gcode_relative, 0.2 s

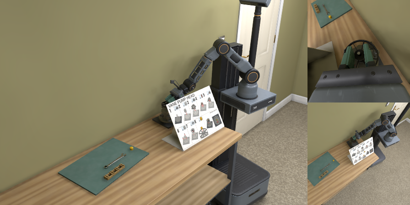R -154 -567 156, -12 -88 -46, -99 14 -1, 27. Base. Camera 1413 -1764 1097, -74 51 -43, 57 82 -2

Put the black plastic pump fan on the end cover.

G91 G1 X2.5 Y-2.9 Z-0.1 A-0.4 B-0.1 C0.8 S0.0
M100 (base) -0.1 0.0 -0.1
